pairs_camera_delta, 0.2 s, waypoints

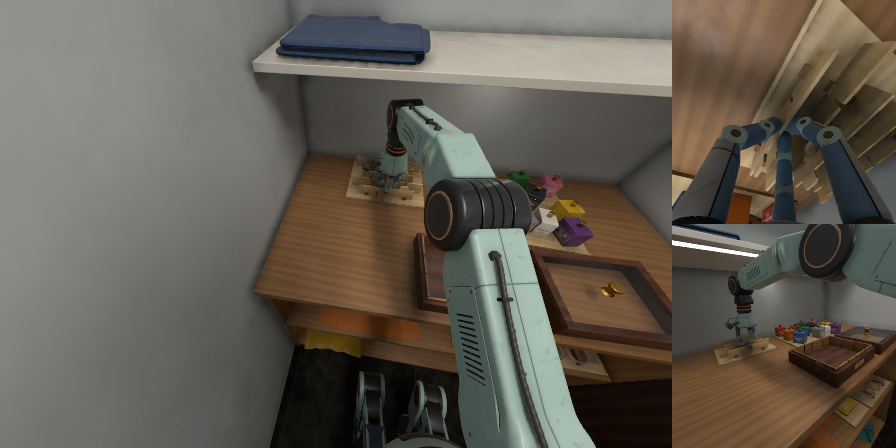R 173 -126 761, 1 56 83, 19 -81 55, 6, tips 0 -12 148, 8 5 147, -9 6 147. Base. Camera 565, 0 -62 -78

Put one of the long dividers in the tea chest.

position x=+0 y=+2 z=-2 grip=-6 thumb thumb_x=+0 thumb_y=+6 thumb_z=-2 index index_x=-5 index_y=-3 index_z=-3 middle middle_x=+6 middle_y=-4 middle_z=-2 | base forward=+0 left=+0 turn_left=+0.0
